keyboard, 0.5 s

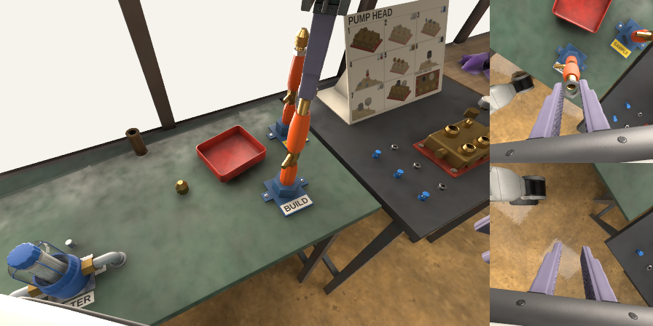R 304 283 114, 0 100 0, 34 0 94, 30. L 100 208 334, 0 100 0, 33 0 94, 25. Base. Head 12 50. Camera 503, 0 77 64, 100 0 0

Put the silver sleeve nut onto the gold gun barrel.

L> a1 f11 x8
